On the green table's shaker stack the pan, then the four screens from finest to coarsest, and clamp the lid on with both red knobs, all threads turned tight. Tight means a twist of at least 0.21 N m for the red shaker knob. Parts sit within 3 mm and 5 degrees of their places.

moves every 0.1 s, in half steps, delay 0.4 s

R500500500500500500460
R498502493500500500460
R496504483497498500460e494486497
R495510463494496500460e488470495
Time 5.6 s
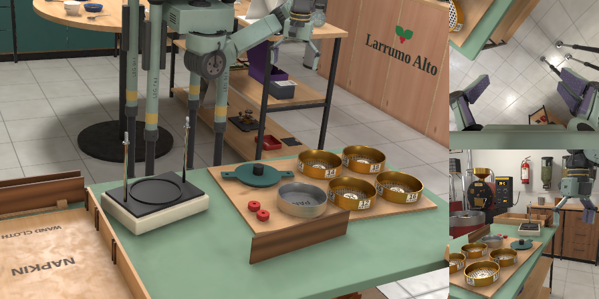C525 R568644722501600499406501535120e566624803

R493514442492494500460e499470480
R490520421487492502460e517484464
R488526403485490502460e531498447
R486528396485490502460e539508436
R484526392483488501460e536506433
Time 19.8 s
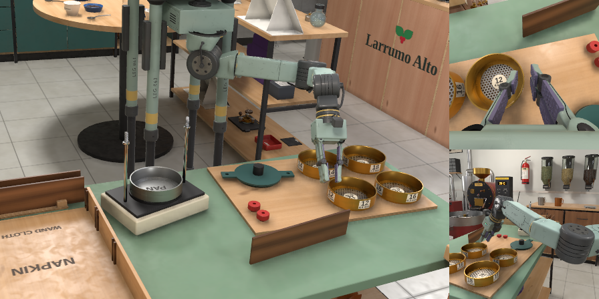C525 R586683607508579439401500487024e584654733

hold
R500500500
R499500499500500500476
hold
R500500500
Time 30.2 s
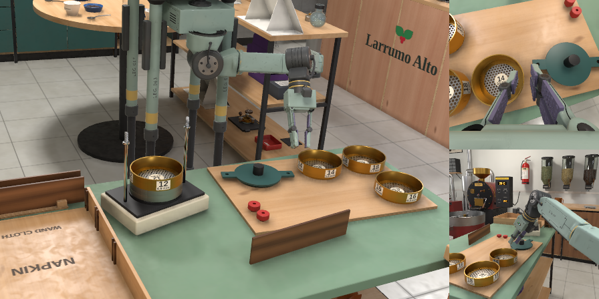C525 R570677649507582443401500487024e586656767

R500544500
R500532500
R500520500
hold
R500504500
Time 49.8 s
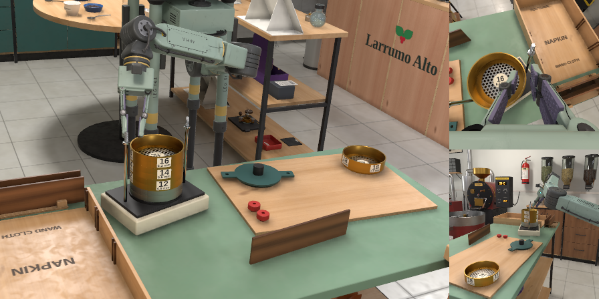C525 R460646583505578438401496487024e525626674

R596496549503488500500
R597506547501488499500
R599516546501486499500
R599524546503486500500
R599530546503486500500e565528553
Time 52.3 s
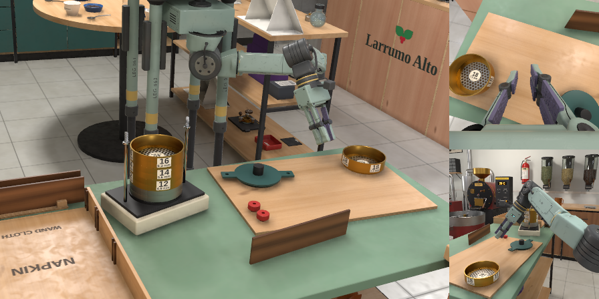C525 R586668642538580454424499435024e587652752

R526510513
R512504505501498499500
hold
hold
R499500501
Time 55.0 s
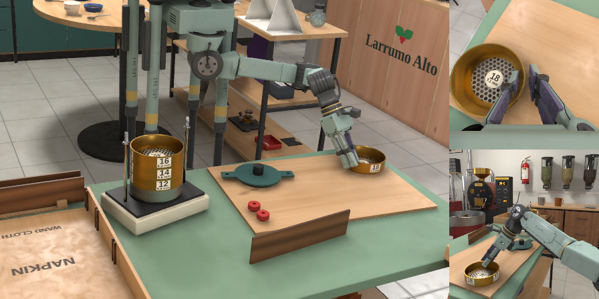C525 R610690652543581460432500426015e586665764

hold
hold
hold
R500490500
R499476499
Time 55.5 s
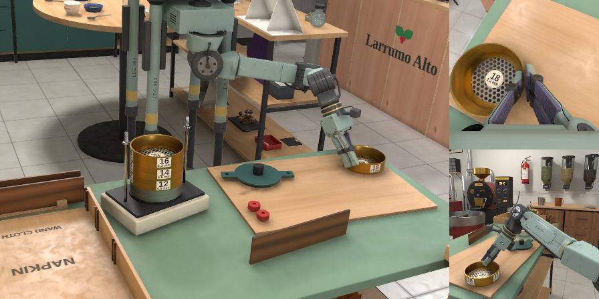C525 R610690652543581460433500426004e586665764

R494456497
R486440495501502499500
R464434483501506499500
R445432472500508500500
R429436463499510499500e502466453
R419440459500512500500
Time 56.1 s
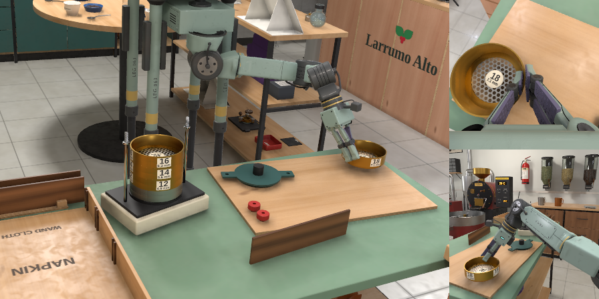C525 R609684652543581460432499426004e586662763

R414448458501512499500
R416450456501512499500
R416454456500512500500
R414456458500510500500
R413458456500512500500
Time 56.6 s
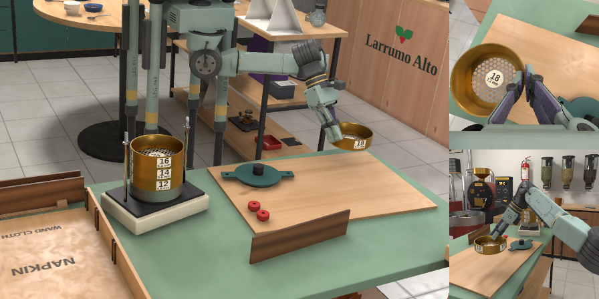C525 R591666643539581456426500433004e587652753

R411460455500512500500
R411460455500512500500
R410460454499512499500
R410462454499512499500e468474431
R411464455500512500500
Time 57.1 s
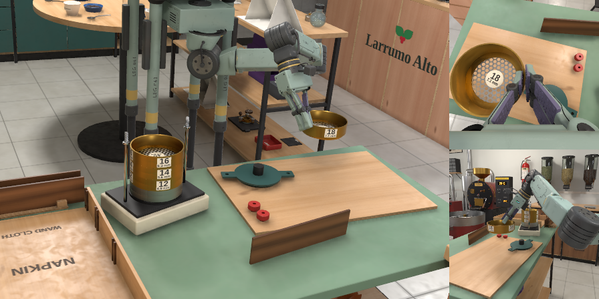C525 R567654631535581453419500441004e584641736

R413464454500512500500
R413464454499512499500
R410466454499512499500
R411468455500512500500
R411468455500512500500
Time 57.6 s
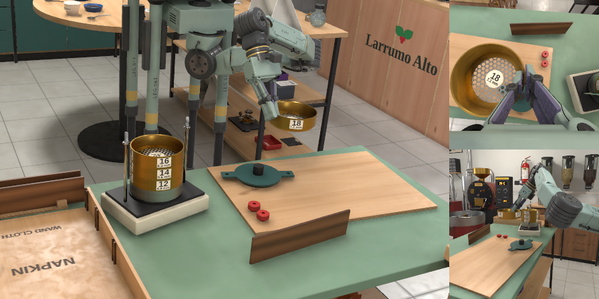C525 R542644618529581449413500450004e575632717

R410468454499512499500
R408472452499512499500
R408474452497512500500e433488445
R408476452497514500500
R408478452499514499500
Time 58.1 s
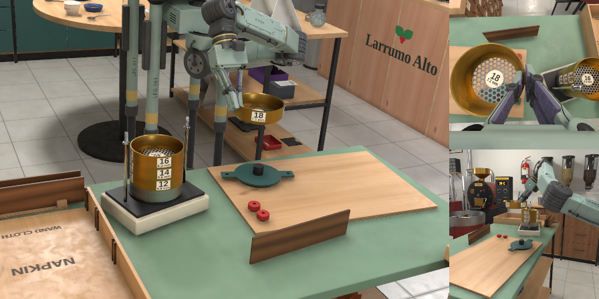C525 R517635605523581446408500461004e561623700

R407482454500514500500
R404488454499514501500
R404498457497514500500
R404508460499514499500
R412526469499514499500
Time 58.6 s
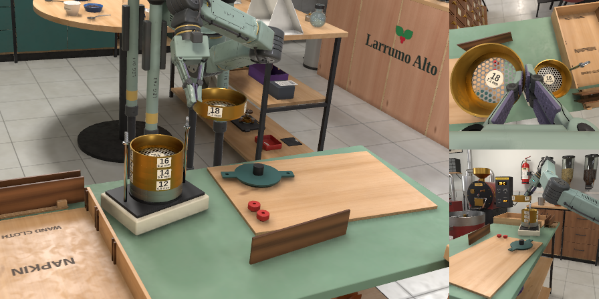C525 R491629592516581444404500472004e541618685

R425542478497512500500
R444554490497508500500
R460556502500504500500
R479542505
R490526505
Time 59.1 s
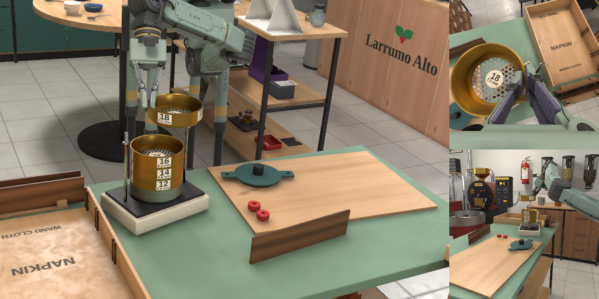C525 R466632582509581442401500485004e520618676

R499512504
R500504503
hold
hold
R500498500
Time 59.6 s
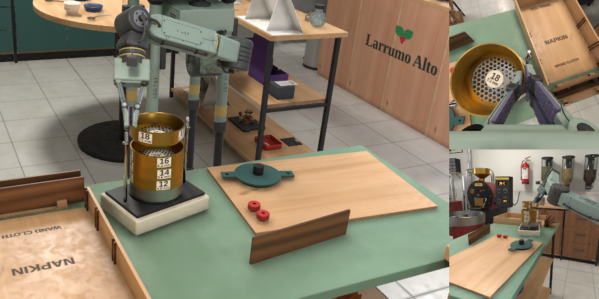C525 R458643582507581442401500487004e518623673

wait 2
R500506500
R501514499499500499500
R503522500
R503526500500500497500
R501522499e504518496
R499518499500500500518
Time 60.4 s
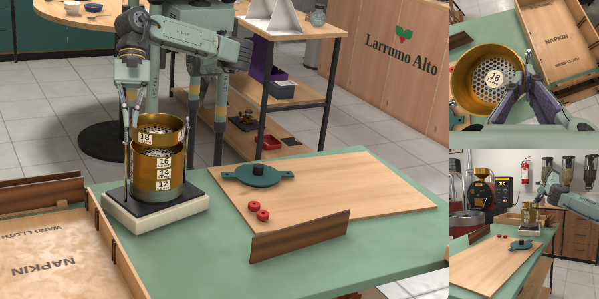C525 R458644582507581442401500487004e519624673

R500510500
hold
hold
hold
hold
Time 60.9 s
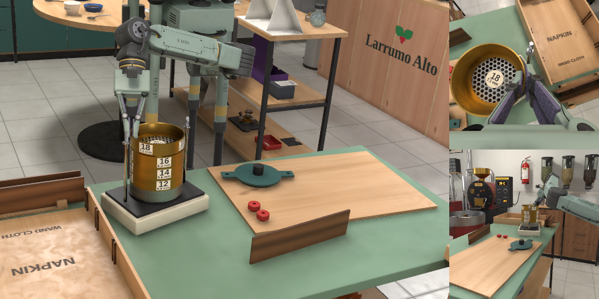C525 R458649582508581441401501487004e520628672

hold
hold
R500490500
R500478500500500500522
R499460501
R502450504
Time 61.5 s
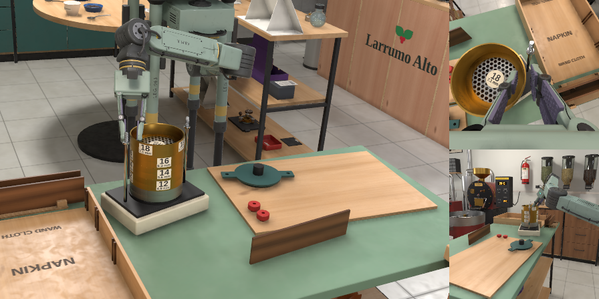C525 R458650582508581441401500487024e521628672

R516446515500502500500
R533448529500504500500
R553458548503506500500
R571472561503506500500
R583494564501506501500
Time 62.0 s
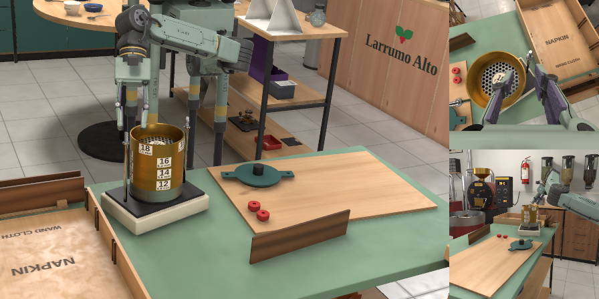C525 R459641582508581441401500488044e519624673

R585512564503506500500
R584528559503504500500e590530546
R582540555503504500500e586540548
R584548554e584542554
R581552551503502500500e578546557
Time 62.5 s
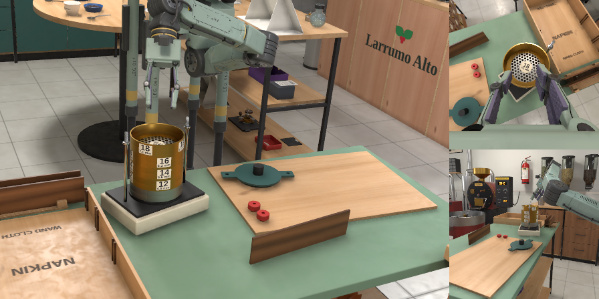C525 R477633597504581441400500493046e537620681

R578556548503504500500
R579558547503504500500
R580560545503504500500
R579560541
R581562538503504500500
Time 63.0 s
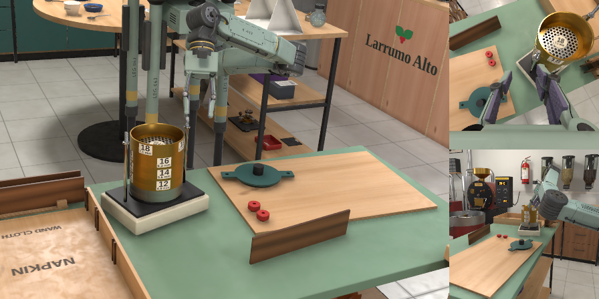C525 R499645612502581442400500497046e561631696

R581562535503504500500
R581562533503504500500
R578562530
R567554528501502501500e519558563
R554544524
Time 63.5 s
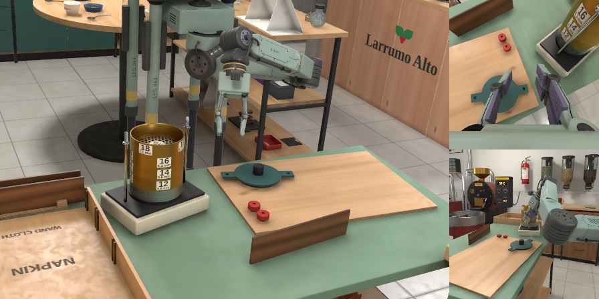C525 R521661623500582443400500500046e577646715

R536530517
R520518510
R510508504
hold
hold
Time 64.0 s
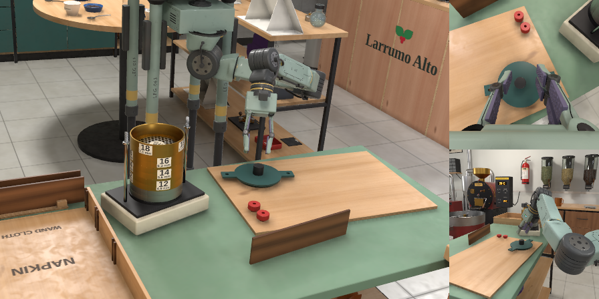C525 R539676630498582443400500503046e584661734

hold
hold
R500510500
R499524501
R499540501
R499548501
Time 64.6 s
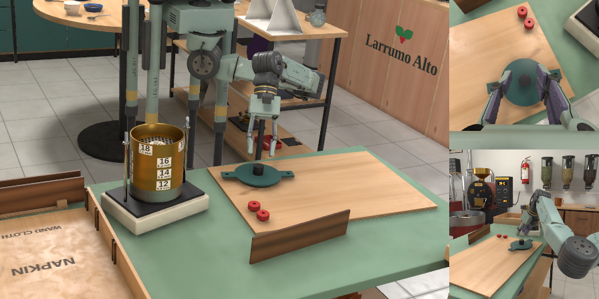C525 R541677631499582443400500502046e585663736

R499540501
R499526501
R501514501
hold
R500500500
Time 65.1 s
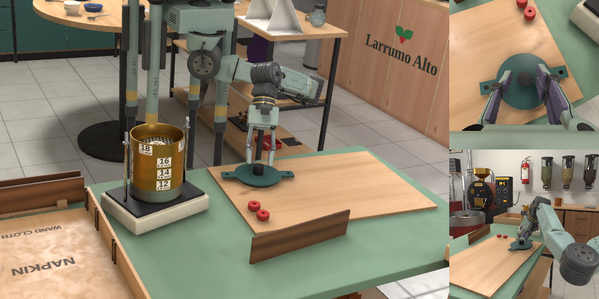C525 R540686631498582443400500502046e585668738

R500500500501500499460
R500500500501500499460
R500500500500500500460
R500500500500500500460
R500500500500500500464
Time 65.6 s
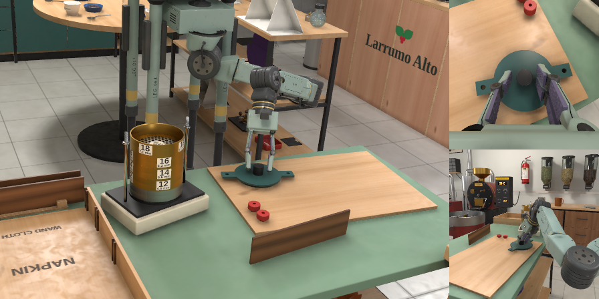C525 R540689632499582443400500502046e584670739

hold
hold
hold
hold
hold
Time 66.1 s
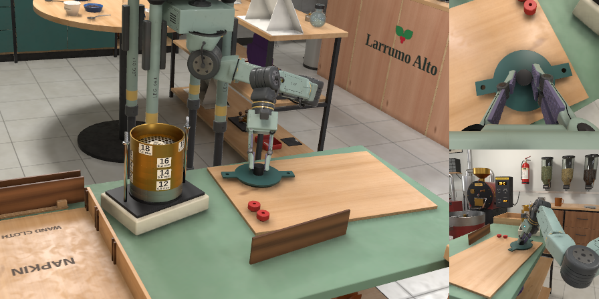C525 R540689632499583444400500502029e584670739

R500490500
R500476500
R494454500500496500500
R486432501499492499500
R469418502499486499500
R452414502500480500500
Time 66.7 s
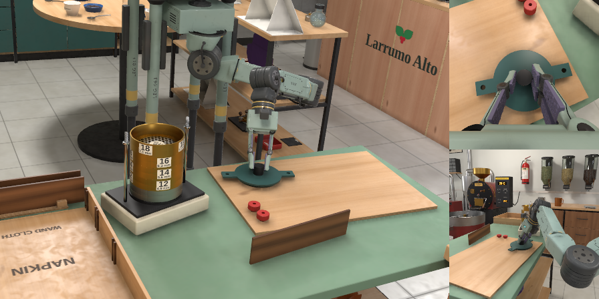C525 R540688632499583444400500502028e584669739

R436416502500478500500
R426420501500478500500
R419424503499478501500
R417428503499478501500e456406439
R415430502500478500500e448394447
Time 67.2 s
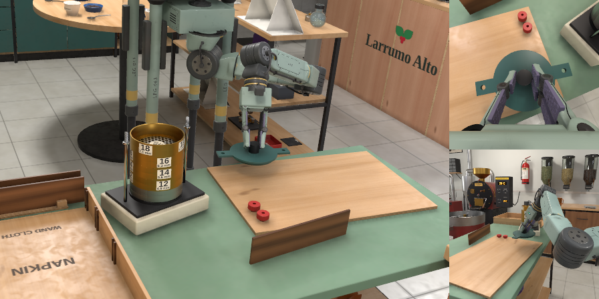C525 R534670632505583444400501492028e584655730

R417432503500480500500e438400449
R415434504500480500500
R415436504500478500500
R428446502500482500500
R439454502497486500500e440466459
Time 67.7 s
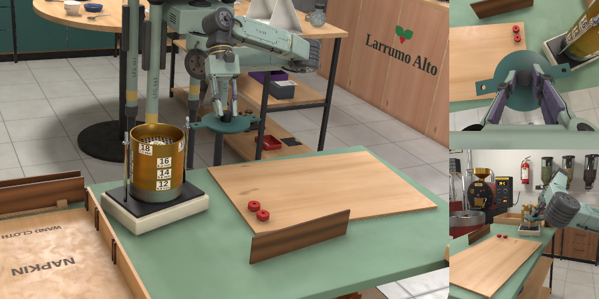C525 R512649633517583446404500471028e573629713

R459466501497490500500e457484467
R476480500500494500500
R489492501
hold
R500498500
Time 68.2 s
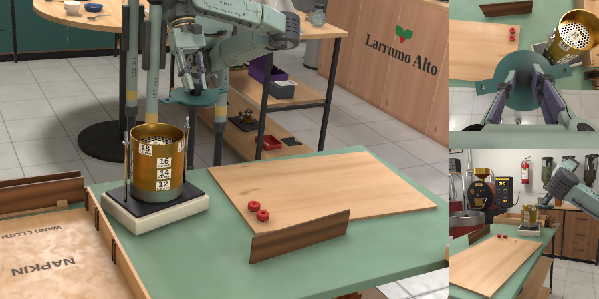C525 R491633634526583450411500454028e553611700

hold
hold
B503496500
B509489500
B516480500
B522473500
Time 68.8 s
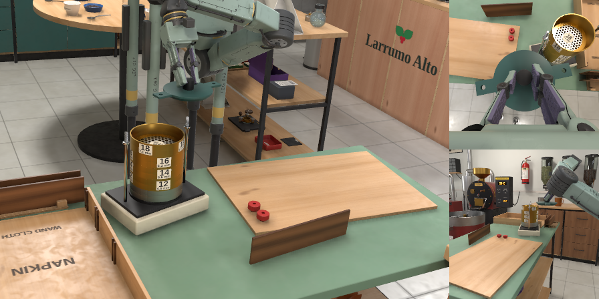C525 R488631634528583451413500451028e550609697

B526468500
B529464500
B531462500
B531463500
B529465500
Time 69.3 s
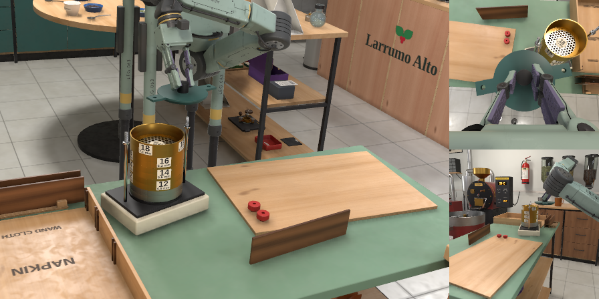C525 R484631625528583451413500452028e546609689

B526468500
B522472500
B517479500
B511487500
hold
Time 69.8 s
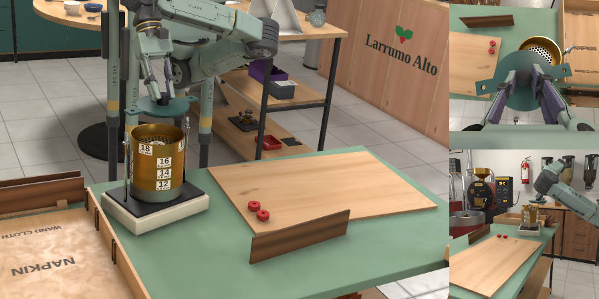C525 R473631601528583451413501451028e535609665

hold
hold
hold
hold
hold
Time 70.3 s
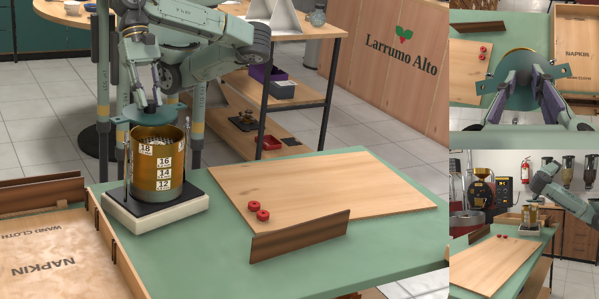C525 R468631589528583451413501451028e529609653

hold
hold
hold
hold
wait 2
R507500493
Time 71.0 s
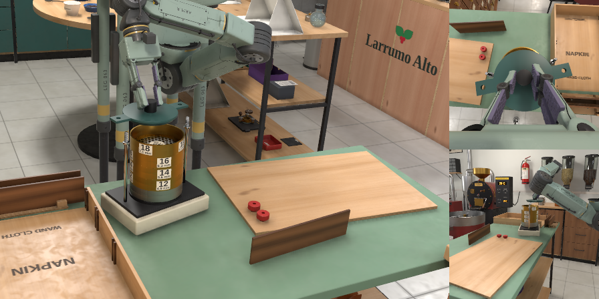C525 R468631590528583451413500452028e530609654

R515502484
R524506470
R528512466
R520518478
R507522493
R500524500
R499526501
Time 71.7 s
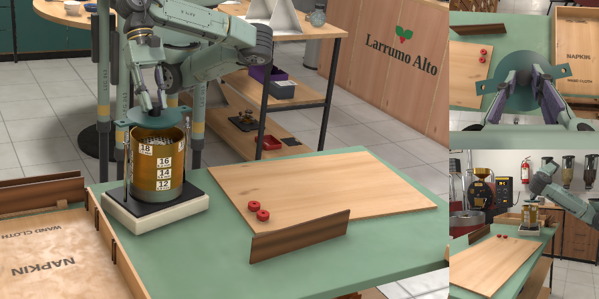C525 R472632585528583451413501451028e531610654

R500524500
R500520500
R499510501
R499502501
hold
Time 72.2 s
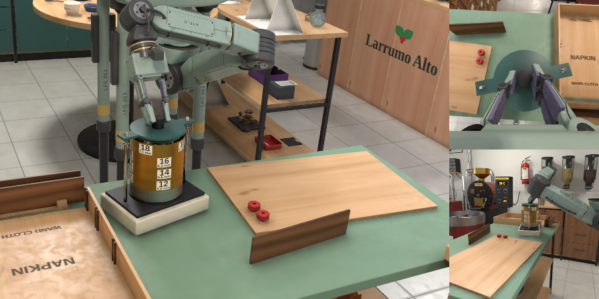C525 R473639583528583451413501451028e533613654

hold
R500502500500500500521
hold
hold
hold
hold
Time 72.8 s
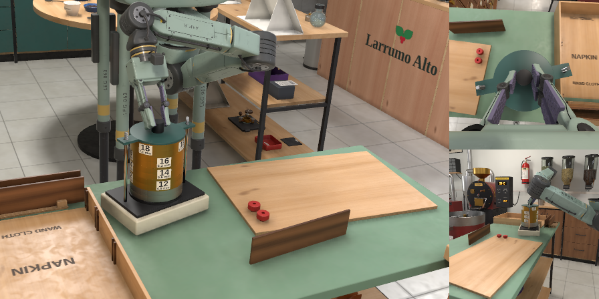C525 R473641584528582451413500452028e534614653

hold
R500494500
R500486500
R503472500
R506454500501500501500
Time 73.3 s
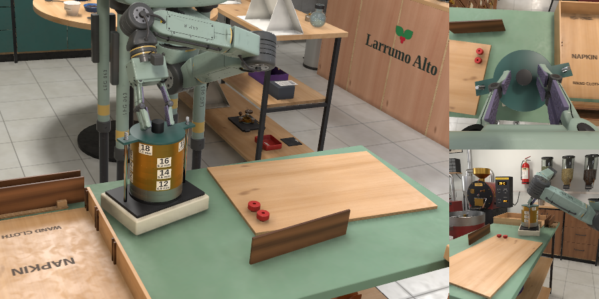C525 R473641584528582451413500452050e534615653

R516446501504500501500
R530450500506498503500e500490508
R548464500507498504500e515502513
R565488499510500507500
R578510500513500509500
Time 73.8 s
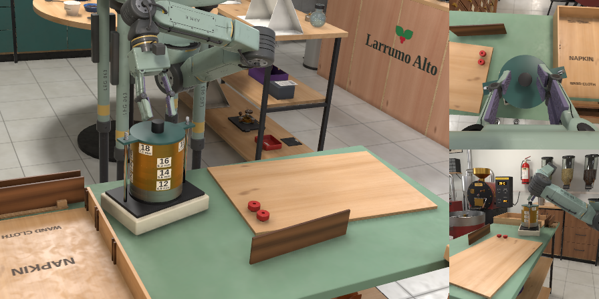C525 R474633583527583451413500452050e533612654

R588532501516498509500
R591548501516498509500
R585556501516498509500e540524539
R578562503516498509500e536520538
R574568505516498509500e534534528
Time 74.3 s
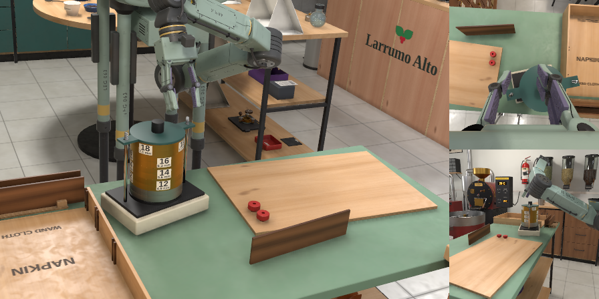C525 R491629584522589460413500451050e538614659

R567578504518498510500e529524531
R560582505518498510500e524522527
R554582509516498509500
R548586506516500509500e518530513
R550590504518500510500e513522512
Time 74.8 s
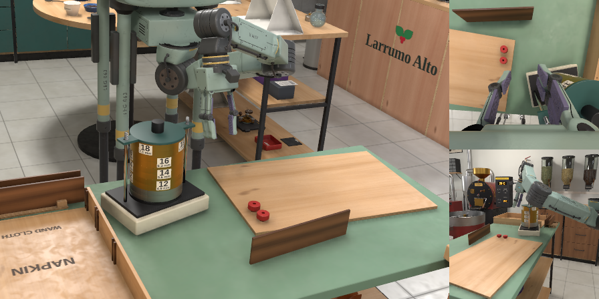C525 R513646584514596475414500450050e549623668

R550584504518498510500e512530505
R548578506515498508500
R540566504512498505500
R527548503507500504500
R517530502503500503500
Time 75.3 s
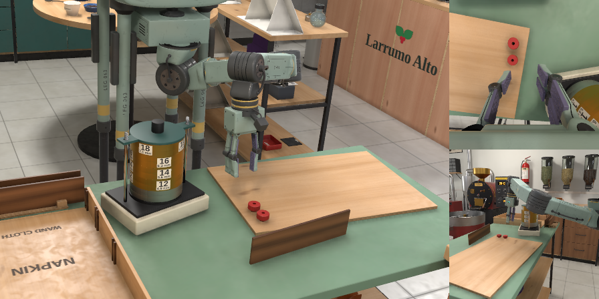C525 R527670586505600492414500449050e555630673

R510516501501500501500
hold
hold
hold
hold
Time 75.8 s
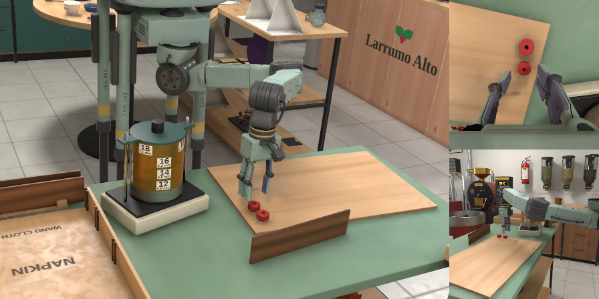C525 R536684586500600500415500448050e557638673

hold
R500508500
R500518500
R500534500
R500542500
R499536499
R499524501
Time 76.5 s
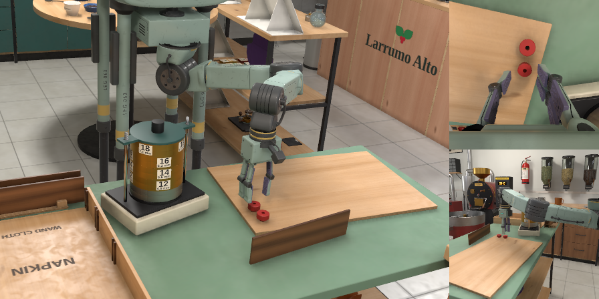C525 R536686586500600500414500448050e557639673

R499512501
hold
hold
R500500500500500500460
R500500500500500500460
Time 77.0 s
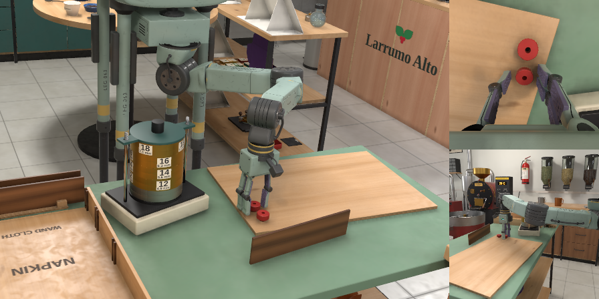C525 R536694587500600500414500448050e558643673

R500500500500500500460
R500500500500500500460
R500500500500500500461
hold
hold
hold
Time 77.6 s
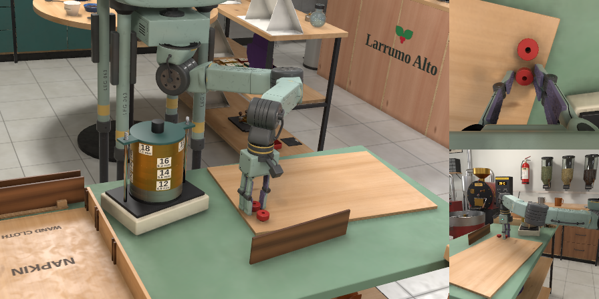C525 R536694587500600500415500448034e558643673

hold
hold
hold
hold
hold
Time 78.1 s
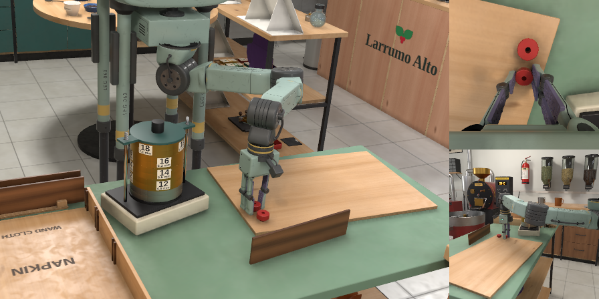C525 R536694587500600500415500448030e558643673

hold
R500490500
R500476500500498500500
R494452503500484500500
R486432506500468500500
R472414513500448500500
R460408518500434500500
R447408523500428500500
R440412524501430501500
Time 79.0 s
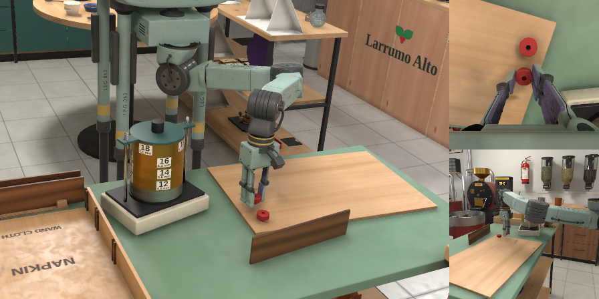C525 R535687587500600500419500441030e557640673

R438414527501432501500
R434418529500432500500
R429418531500430500500e472438507
R434422529500432503500e471446506
R440432524500438503500e476464497
